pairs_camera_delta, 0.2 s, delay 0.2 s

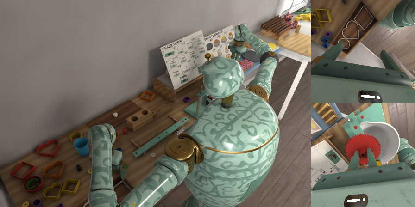R 513 -277 1593, -1 76 65, 46 58 -67, 23. L -182 270 957, 0 77 64, 95 19 -23, 110. Base. Camera 1943, 0 -76 -65

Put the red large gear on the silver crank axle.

R: position x=+0 y=+14 z=+12 rotation rx=+0.1 ry=+0.0 rz=+0.0 grip=-23 | L: position x=+0 y=+0 z=+0 | base forward=+0 left=+0 turn_left=+0.0
